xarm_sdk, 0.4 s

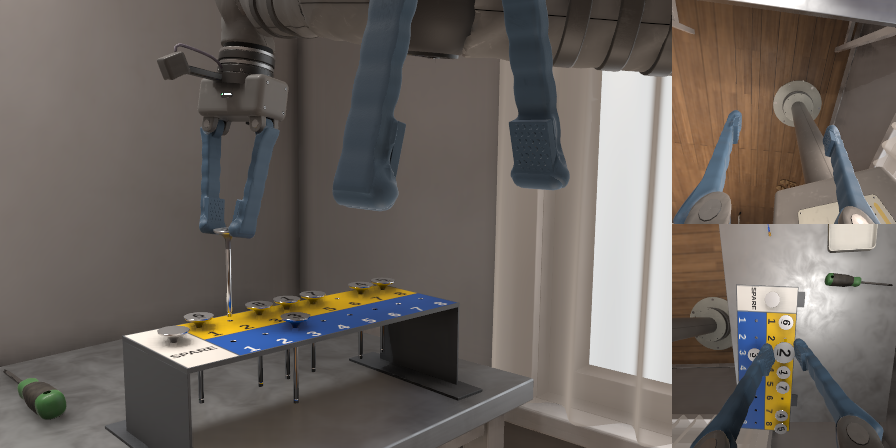R 664 -311 223, 6 18 -98, 95 -31 0, 31. L 338 43 308, 0 0 -100, -48 -88 0, 124. Camera 270 425 336, 34 -93 -14, -94 -34 0
right.set_servo_cartesian([663.5, -311.3, 222.6, 180.0, -11.2, 72.0])
right.set_gripper_position(210)
left.set_servo_cartesian([338.1, 43.3, 307.8, 179.9, 0.0, -28.7])
left.set_gripper_position(850)

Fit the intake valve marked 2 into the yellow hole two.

right.set_servo_cartesian([663.0, -311.3, 215.6, 179.9, -11.2, 71.9])
right.set_gripper_position(143)
left.set_servo_cartesian([338.0, 43.4, 307.8, 179.9, 0.0, -28.7])
